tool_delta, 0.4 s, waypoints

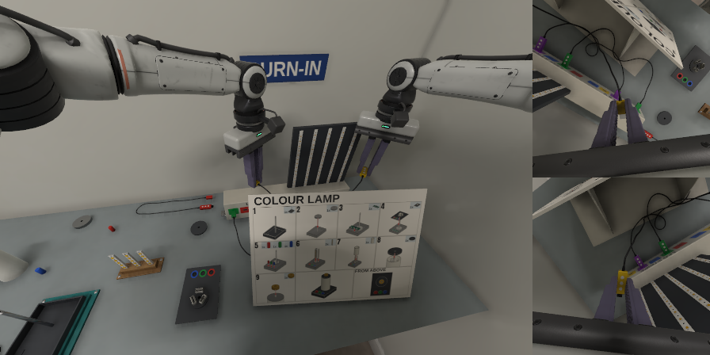R 305 345 430, 0 100 0, -86 0 50, 16. L -32 344 379, 2 100 -2, -64 0 -77, 15. Base. Head 0 41. Camera 560, 0 66 75, 100 0 0

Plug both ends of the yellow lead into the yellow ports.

R501511587500499427484 L520467587499500572486 B500500500 E502500
